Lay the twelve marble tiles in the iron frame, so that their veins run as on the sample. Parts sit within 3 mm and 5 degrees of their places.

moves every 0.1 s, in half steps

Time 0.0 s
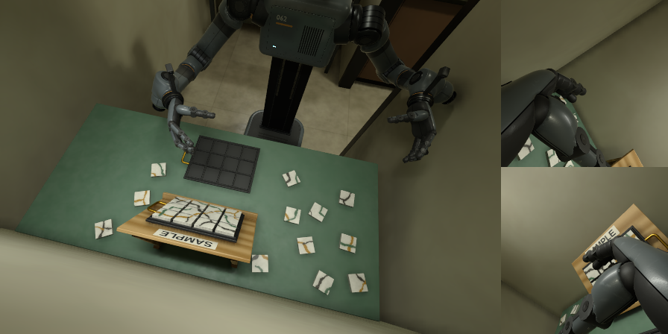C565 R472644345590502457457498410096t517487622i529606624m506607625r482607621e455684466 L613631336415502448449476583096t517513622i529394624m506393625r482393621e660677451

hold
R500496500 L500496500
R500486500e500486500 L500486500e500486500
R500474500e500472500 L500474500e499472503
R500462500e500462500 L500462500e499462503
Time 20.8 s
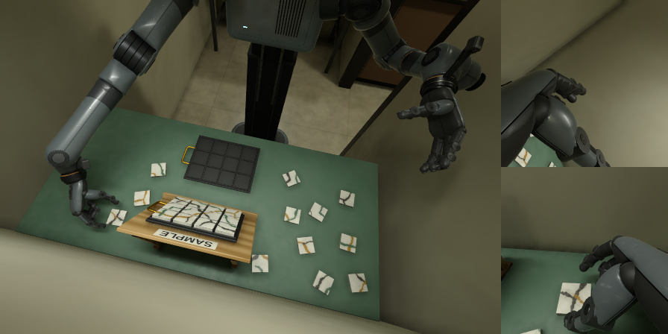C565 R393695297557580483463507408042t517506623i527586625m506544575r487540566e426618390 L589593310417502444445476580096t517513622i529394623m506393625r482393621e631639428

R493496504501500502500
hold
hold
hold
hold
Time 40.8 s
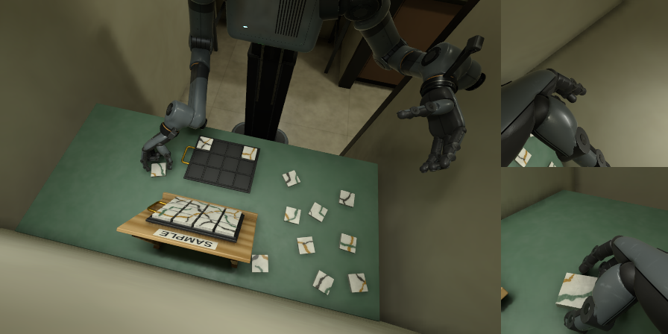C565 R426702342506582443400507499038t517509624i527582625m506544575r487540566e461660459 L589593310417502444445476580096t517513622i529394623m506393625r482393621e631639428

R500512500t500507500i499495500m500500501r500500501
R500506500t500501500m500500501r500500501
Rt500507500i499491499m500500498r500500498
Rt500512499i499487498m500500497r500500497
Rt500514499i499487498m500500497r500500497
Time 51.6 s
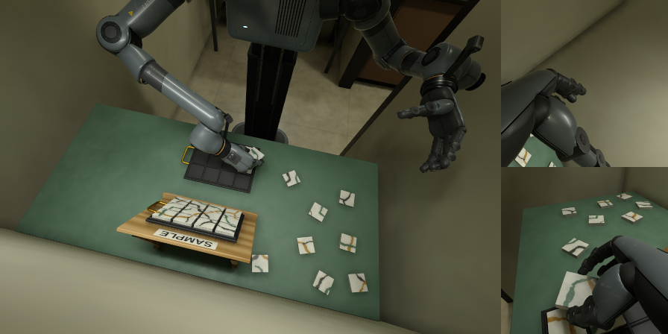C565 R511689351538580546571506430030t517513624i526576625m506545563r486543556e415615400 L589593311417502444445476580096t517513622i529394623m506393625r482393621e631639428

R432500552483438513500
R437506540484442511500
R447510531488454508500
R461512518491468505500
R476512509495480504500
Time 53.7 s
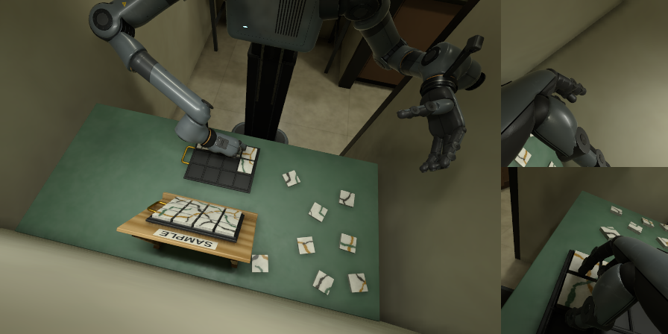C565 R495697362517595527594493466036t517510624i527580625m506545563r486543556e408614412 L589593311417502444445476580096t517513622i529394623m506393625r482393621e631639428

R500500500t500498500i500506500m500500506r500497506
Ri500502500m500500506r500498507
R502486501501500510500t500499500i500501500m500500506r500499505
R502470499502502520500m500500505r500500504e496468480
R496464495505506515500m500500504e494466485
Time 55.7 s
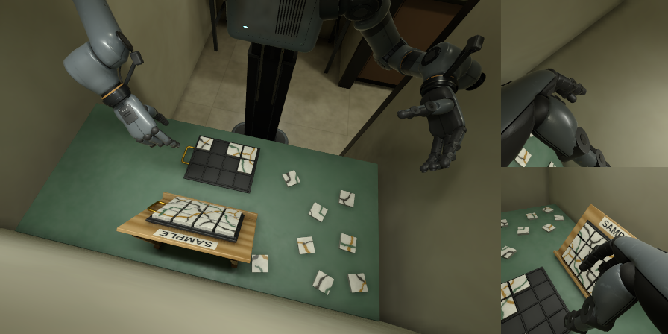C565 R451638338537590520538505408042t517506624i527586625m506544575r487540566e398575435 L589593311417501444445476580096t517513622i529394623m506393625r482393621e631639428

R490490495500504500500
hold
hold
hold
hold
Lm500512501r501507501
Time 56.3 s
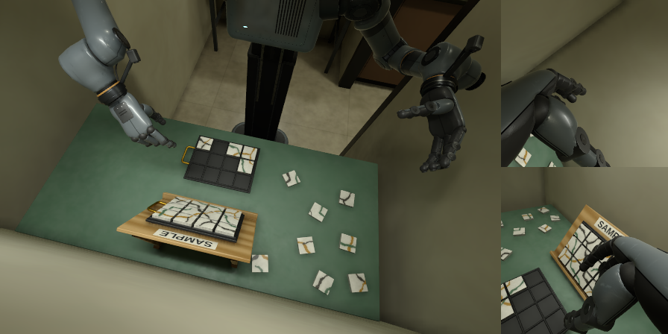C565 R450637338538590520536505407042t517506624i527586625m506544575r487540566e398575435 L589593311417502444445476580096t517513622i529394623m506393625r482393621e631639428

Lm500543489r503532498
Li500501500m500558465r505561475
Lm500544456r504556450
Lm500520466r502532454
Lr500507474
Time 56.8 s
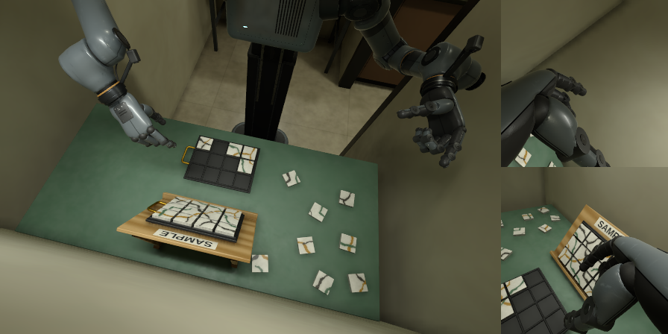C565 R450637338538590520536505407042t517506624i527586625m506544575r487540566e398575435 L589593311417502444445476580071t517513622i529395624m506455581r487460574e631639428

Lm500502493r500501492
Lm500501495r500500495
Lr500499496e505494503
Le518478511
Le528464517
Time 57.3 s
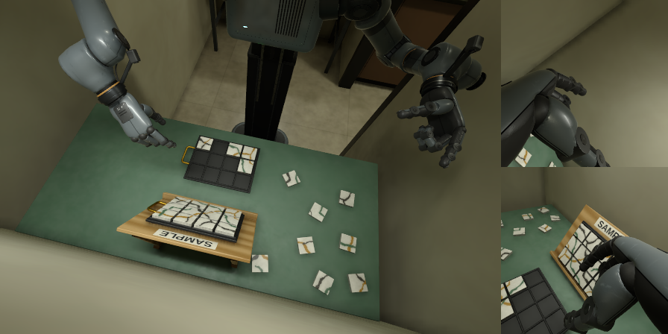C565 R450637338538590520536505407042t517506624i527586625m506544575r487540566e398575435 L589593311417502444445476580071t517513622i529395624m506456575r487460567e633637429

L500496500499500504500t500496501i499509501e525468513
L494486500501502518500t500491502i499514502e508490500
L487472500503504539500t500489501i499515501
L485458500505506559500t500488500i500506500
L490452501507506571500t500489500i500504500
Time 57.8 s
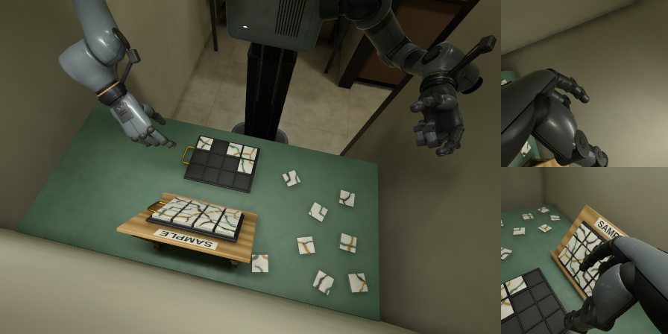C565 R450637338538590520536505407042t517506624i527586625m506544575r487540566e398575435 L587585311419475446460457581049t517499623i527411625m506456575r487460567e634636428

L496452499507508579500t500495500i500503500
L504452499508508583500t500495500i500505500r500500499
L512456498509510585500t500499500i500501500
L518462497511512584500t500496500i500503500
L524466495513514584500t500499500i500499500
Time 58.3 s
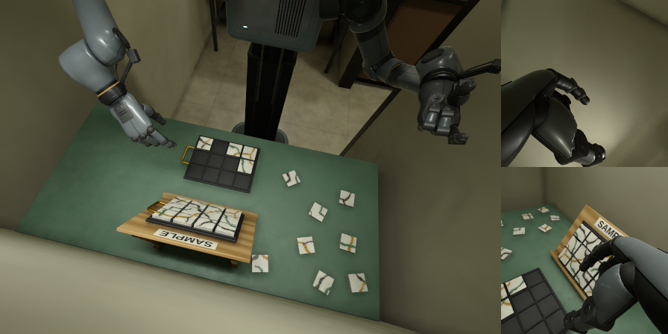C565 R450637338538590520536505407042t517506624i527586625m506544575r487540566e398575435 L591571310454428448512437577041t517493623i527415625m506456575r487460566e624646422

L527468494513516584500r500500501
L530472495512518582500t500501500i500499500
L532476495512520582500
L533478492512522582500
L534482488510524583500
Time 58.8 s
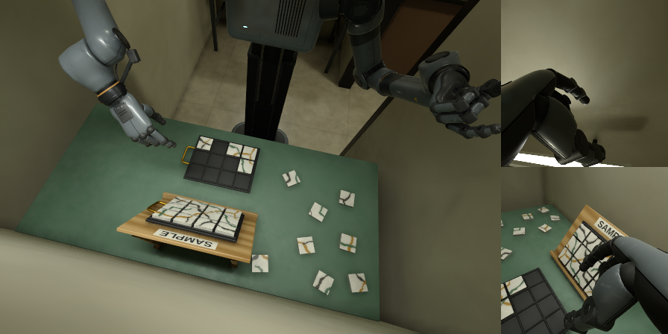C565 R450637338538590520536505407042t517506624i527586625m506544575r487540566e398575435 L602564308507418443568461563042t517493623i527414625m506456575r487460567e616651416

L533488486509526581500
L531490486507526579500
L531492486507528579500
L528496483508530581500
L526498482505532580500
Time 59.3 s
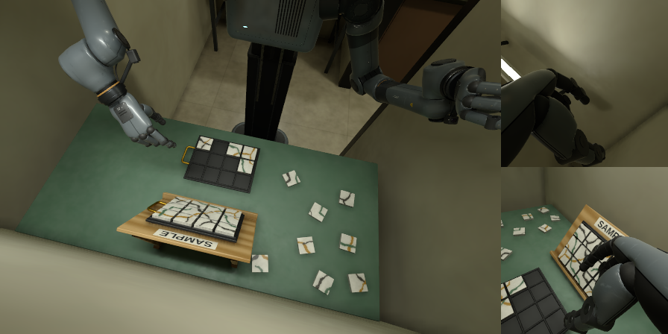C565 R450637338538590520536505407042t517506624i527586625m506544575r487540566e398575435 L611563304544443430590521539042t517493623i527414625m506456575r487460567e613653411

L525502480503532579500
L524508476503532580500
L521510473503532579500
L519516471503532579500
L514524469503532579500
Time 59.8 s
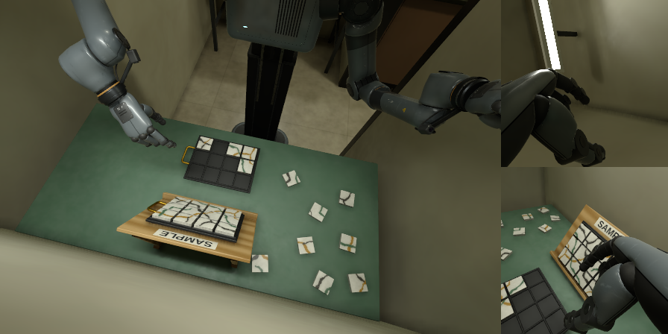C565 R450637338538590520536505407042t517506624i527586625m506544575r487540566e398575435 L618567296547482414559579515042t517493623i527414625m506456575r487460567e609654405

L508540462503534580500
L501562456507532579500
R500500500 L494594452515522571500e450516500
L493616454525510557500e467512514
L497622463532500543500e485508521
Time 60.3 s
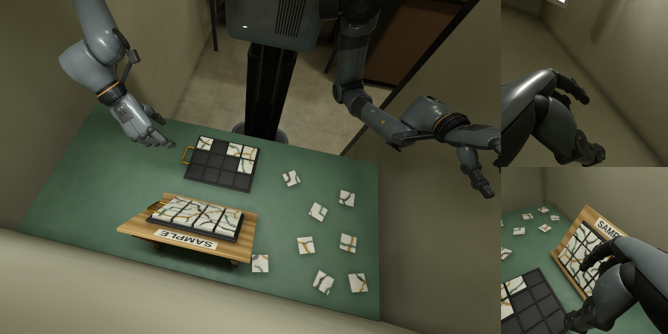C565 R450637338538590520536505407042t517506624i527586625m506544575r487540566e398574435 L617592283529520406502598521042t517493623i527414625m506456575r487460567e596658403

L498622471535494533500
L496624474537492533500
L494630473538492537500e498502507
L490632474538494545500e500500500
L488630474536494556500e495500491
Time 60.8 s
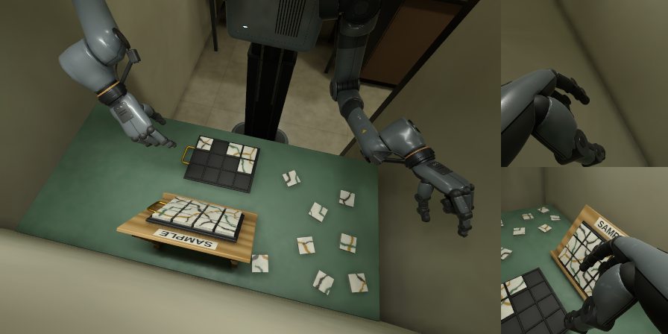C565 R450637338538590520536505407042t517506624i527586625m506544575r487540566e398575435 L615628276518559421465579551042t517493623i527414625m506456575r487460567e594659406

L482624476528492573500e494498487
L477618480523488583500e495498485
L471612481521482584500e492498481
L467610479520472580500e488498474
L463608474523462568500e490492459
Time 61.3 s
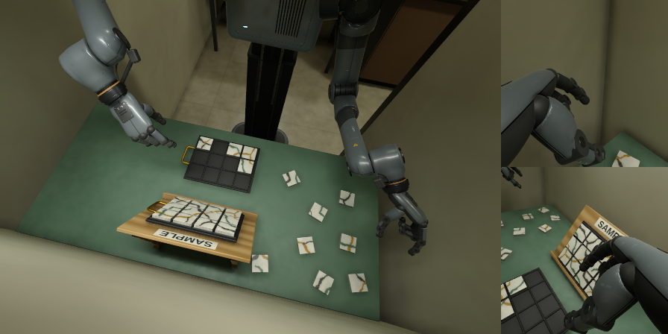C565 R450637338538590520536505407042t517506624i527586625m506544575r487540566e398574435 L606661270479572434416521550042t517493623i527414625m506456575r487460567e592659402

L456604465523454558500e485488442
L446592451519448551500e471480425
L442582444515448544500e466472414
L452568445513450530500e462464413
L470556455512456511500e457460419
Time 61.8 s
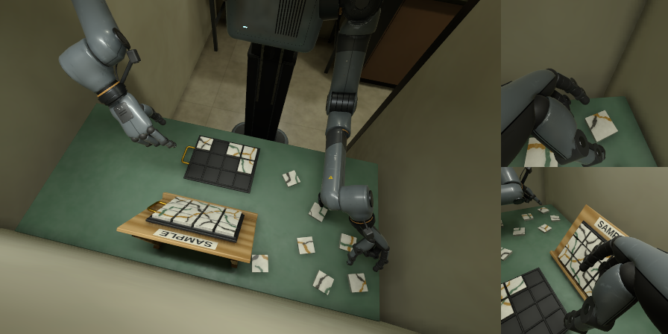C565 R450637338538590520536505407042t517506624i527586625m506544575r487540566e398575435 L593684257481573435402480507042t517493623i527414625m506456575r487460567e584653382

L486546467510466497500
L503540480509474487500
L514530490508482485500
L517520495506488486500
L514512498505494490500
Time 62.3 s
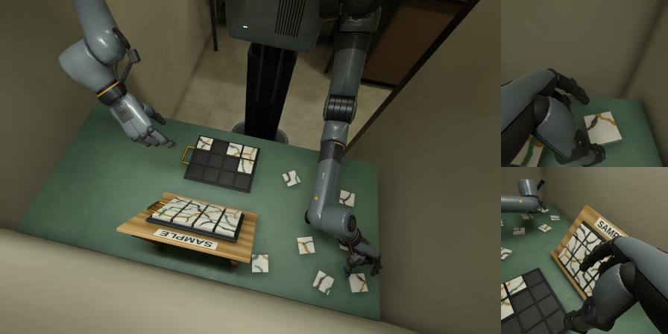C565 R450637338538590520536505407042t517506624i527586625m506544575r487540566e398574435 L595693253501579438401491486042t517494623i527414625m506456575r487460567e577644368

L510508499502496493500
L504502501501498498500
hold
hold
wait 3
L498500499
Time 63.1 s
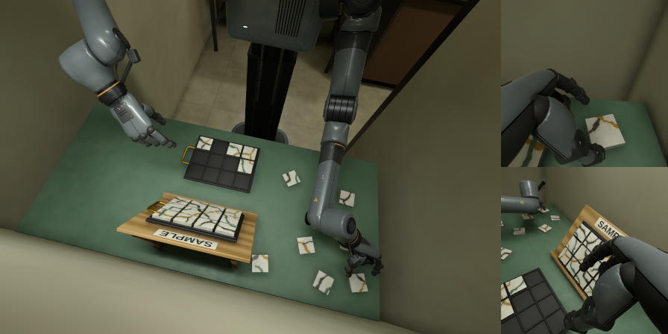C565 R450637338538590520536505407042t517506624i527586625m506544575r487540566e398575435 L596693253503579439401492485042t517494623i527414625m506456575r487460567e577642366

hold
L500500500
hold
hold
L501500498504510499500
L503498495508524500500
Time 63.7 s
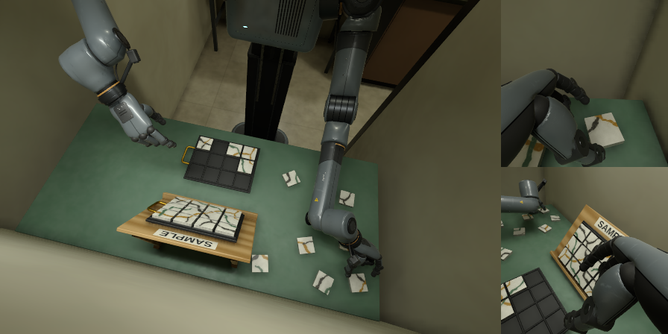C565 R450637338538590520536505407042t517506624i527586625m506544575r487540566e398575435 L596693252500581441401493490042t517494623i527414625m506456575r487460567e577642366

L505498494516538499500
L508498491522552498500
L509496487525562494500
L508498485526568490500
L505496482527572486500
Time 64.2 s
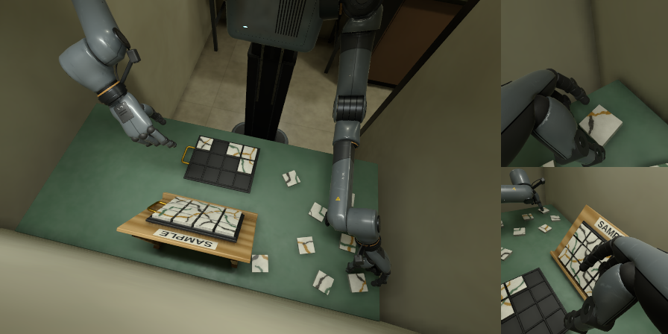C565 R450637338538590520536505407042t517506624i527586625m506544575r487540566e398575435 L597693250480592466409495542042t517494623i527414625m506456575r487460567e584643367

L503496482526572482500
L503496482523574479500
L501498483518576476500
L499498484515572475500
L498498486512564476500
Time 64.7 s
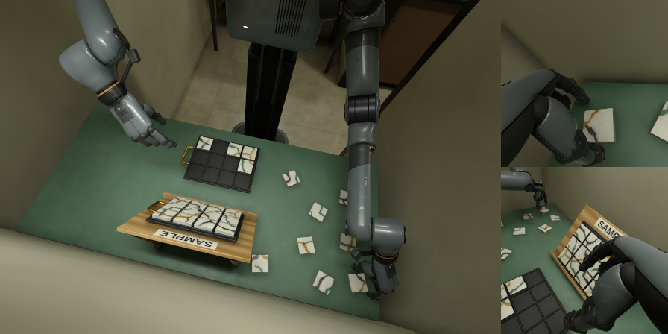C565 R450637338538590520536505407042t517506624i527586625m506544575r487540566e398574435 L597693246489599496455499589042t517494623i527414625m506456575r487460567e589635360

L499496490506554479500
L498498494503542482500
L499498496501528489500
L499500496500516494500
L499500498501508498500
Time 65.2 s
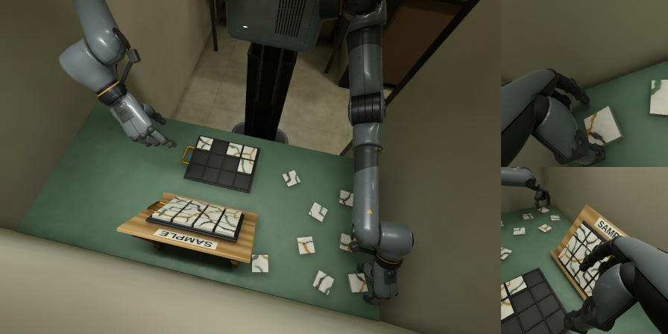C565 R450637338538590520536505407042t517506624i527586625m506544575r487540566e398574435 L597692244500600500482500598042t517494623i527414625m506456575r487460567e590631357

hold
L501500502500500500500
hold
hold
L500516500500498500500
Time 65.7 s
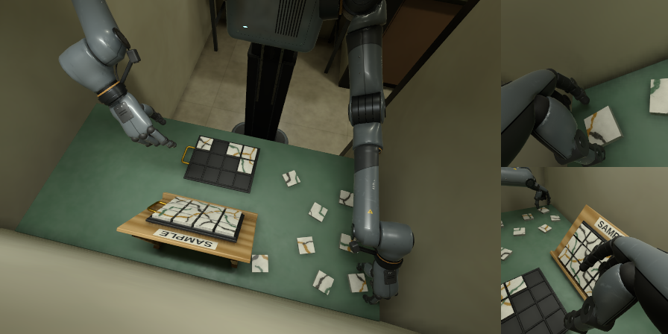C565 R450637338538590520536505407042t517506624i527586625m506544575r487540566e398575435 L597693244500600500483500599042t517494623i527414625m506456575r487460567e590631357

L498530501500496500500
L498534499
L499528498
L500520500
L500510500
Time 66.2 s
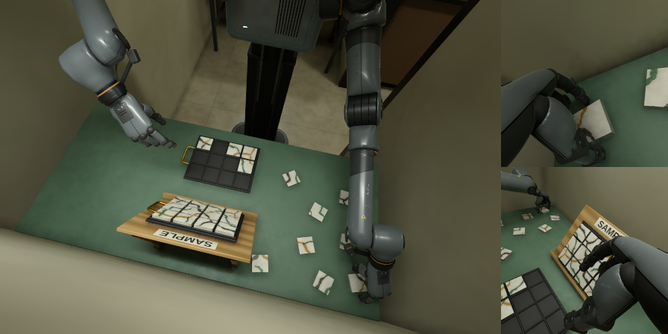C565 R450637338538590520536505407042t517506624i527586625m506544575r487540566e398575435 L596700244500600500481500598042t517494623i527414625m506456575r487460567e586628354

L501504502
hold
hold
Lt500498500i500503500
Lt500492500i499508500
L500502500t500499500i500501500
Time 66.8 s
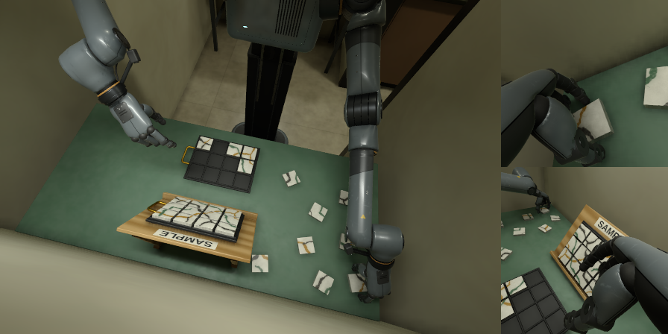C565 R450637338538590520536505407042t517506624i527586625m506544575r487540566e398574435 L596701244500600500481500598038t517491623i527417625m506456575r487460567e585628354

Lt500495500i500505500m500500499r500500499
Lt500490499i499510499m500500497r500500497
Lt501484499i499516498
Lt501486499i499514498m500500497r500500497
Lt501485498i499516497m500500497r500500497
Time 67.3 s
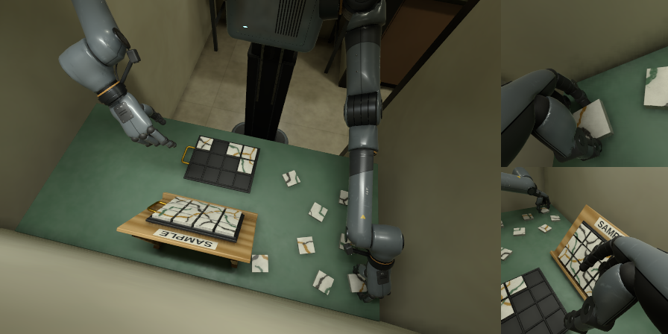C565 R450637338538590520536505407042t517506624i527586625m506544575r487540566e398574435 L596701244500600500481500598029t516484623i526422625m506456572r487460564e585628354

Li499517497m500500497r500500497
Lt502485498m500500497r500500497
Lm500500497r500500497
hold
Lt503485498m500500497r500499497
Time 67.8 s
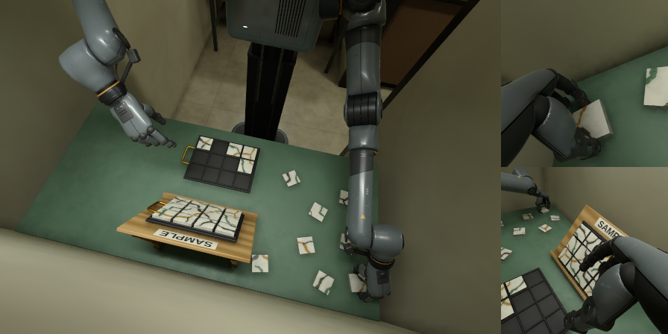C565 R450637338538590520536505407042t517506624i527586625m506544575r487540566e398575435 L596701244500600500481500598028t515484623i526422625m506456567r487460559e585628354

hold
hold
L500486500t504485498m500499498r500499499
L499472502
L498466507500504500500
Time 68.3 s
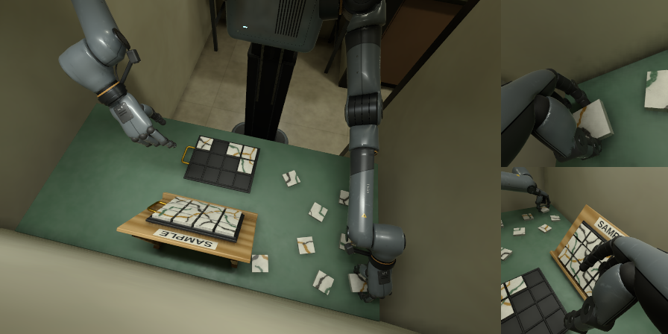C565 R450637338538590520536505407042t517506624i527586625m506544575r487540566e398575435 L596698244500600500481500598029t517484624i526422625m506455564r487458557e587630356

L496470514501510502500
L492474523499516504500e541526532
L490480530500520506500e544528537
L488484537502524506500
L483484543503530510500
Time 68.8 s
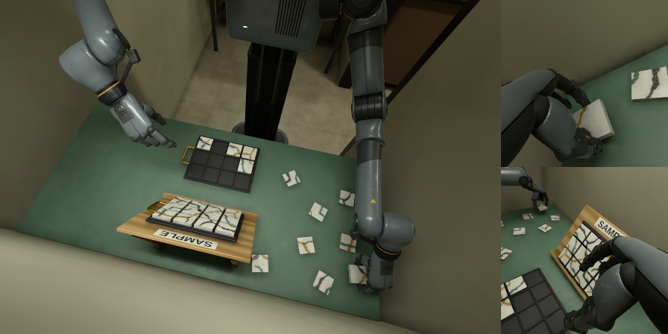C565 R450637338538590520536505407042t517506624i527586625m506544575r487540566e398575435 L594692251497600500497500600029t517484624i526422625m506455563r487458557e597637365

L474482566505548517500
L461480593507566525500
L452484604512576526500
L445490602516580526500
L437496598520582523500
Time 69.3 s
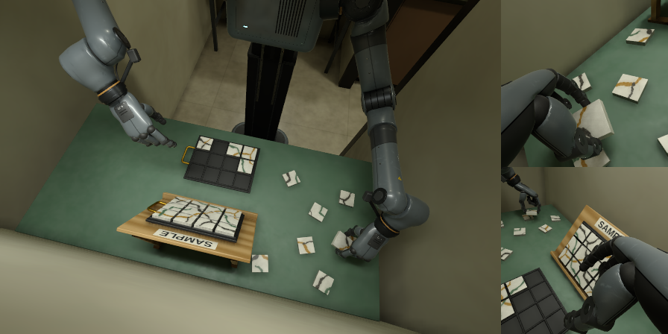C565 R450637338538590520536505407042t517506624i527586625m506544575r487540566e398575435 L583688275483597515553497585029t517484624i526422625m506455563r487458557e609641376

L432498593522582518500
L423500592520582513500
L417500592517584509500
L410498591514584506500
L406498591509584502500
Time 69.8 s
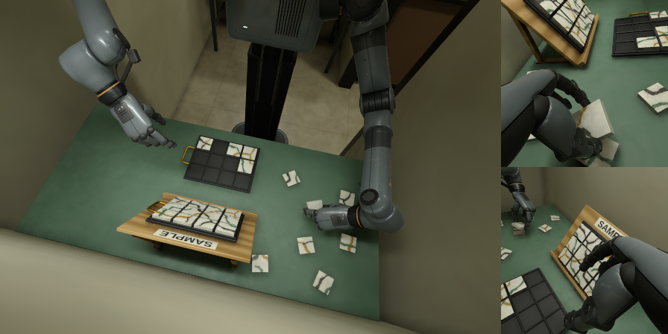C565 R450637338538590520536505407042t517506624i527586625m506544575r487540566e398575435 L562688301496592539597495522029t517484624i526422625m506455563r487458557e605640371

L402498590502584501500
L398496585497584503500e463500482
L396496583491584505500e472490477
L393496582486582508500e474486474
L392498580486580515500e468482470
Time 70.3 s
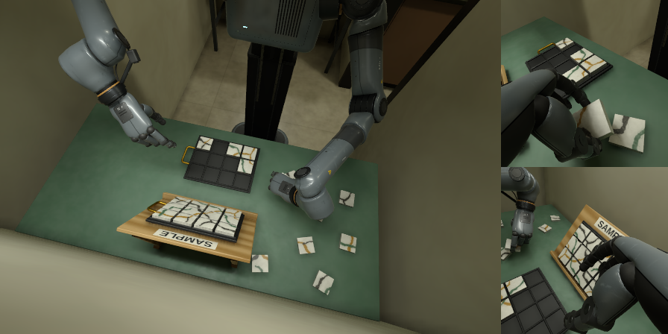C565 R450637338538590520536505407042t517506624i527586625m506544575r487540566e398575435 L536687323521594526585495447029t517484624i526422625m506455563r487458557e597639366

L393498576487580520500e456486471
L393500569488580524500e439494478
L392502564489578526500e430490477
L398504556493570525500e428480476
L407506546496562522500e424482483
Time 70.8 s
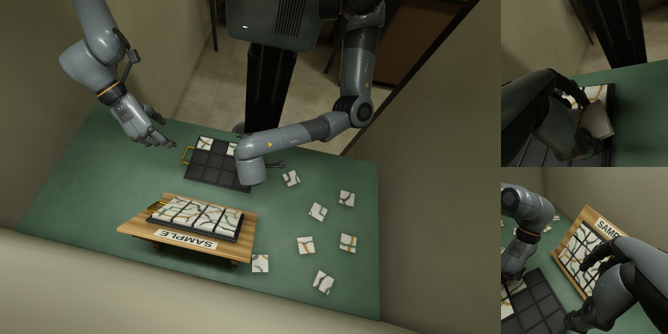C565 R450637338538590520536505407042t517506624i527586625m506544575r487540566e398574435 L506688341510599502528499404029t517484624i526422625m506455563r487458557e580635359

L423508536499552517500
L439508527500540513500
L461506516500526508500
L478506509501516504500e473486493
L491504505501508502500e488488493
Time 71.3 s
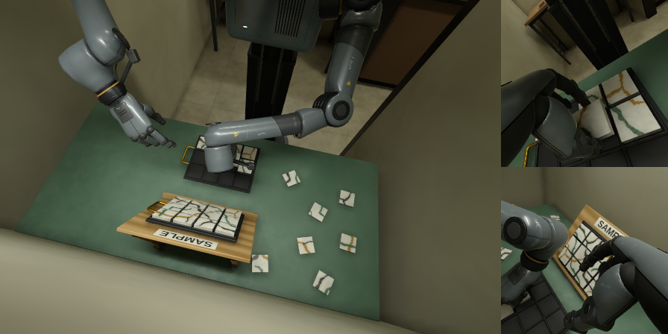C565 R450637338538590520536505407042t517506624i527586625m506544575r487540566e398574435 L491691347501600500495500400029t517484624i526422625m506455563r487458557e565632358

Le497496497
hold
L500500500
L500502500501500502500
L499514496510502512500
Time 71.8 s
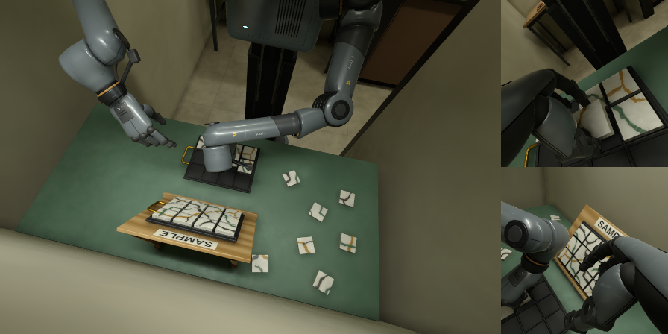C565 R450637338538590520536505407042t517506624i527586625m506544575r487540566e398574435 L491691348500600500493500400029t517484624i526422625m506455563r487458557e565632358

L497524490520502523500e504502501
L501520489520502523500e508494493
L505510490514500519500t501488498i499512498e511496495
L508504491t501496500i500504500e508500498
L508500491503500503500t500501500i500499500e503498497
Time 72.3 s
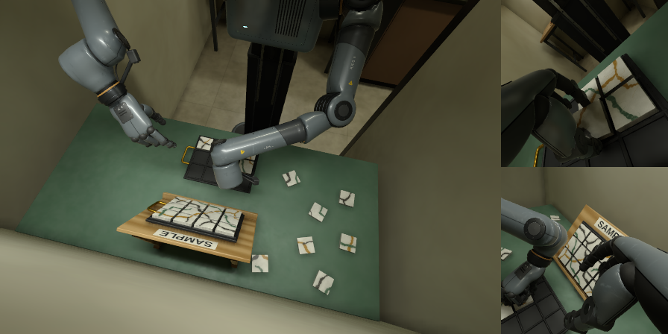C565 R450637338538590520536505407042t517506624i527586625m506544575r487540566e398574435 L491695346483598514491512401030t517485624i526422625m506455563r487458557e567631357

Lt500501500i500499500
Lt500502500i500498500
Lt500502500i500498500
Lt500506500i500495500m500501503r500501503
Lm500500506r500501505
